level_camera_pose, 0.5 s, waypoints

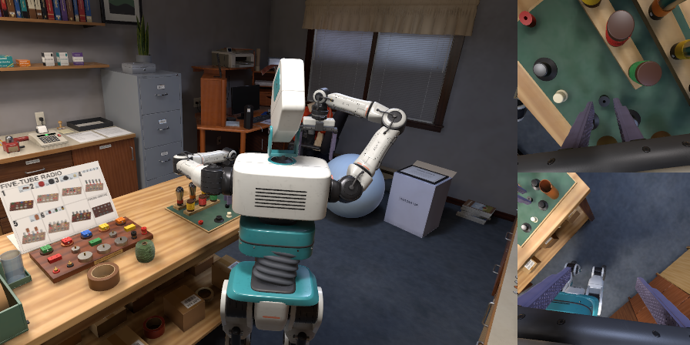R 268 478 1415, 0 100 0, 100 0 -5, 128. L -122 829 1645, 0 100 0, -42 0 91, 38. Base. Camera 884, 2 37 93, 100 -5 0
R567620604500600500600500495128 L470707661500600500458500591038 B500500500

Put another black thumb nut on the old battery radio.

L469715661500600500458500591038
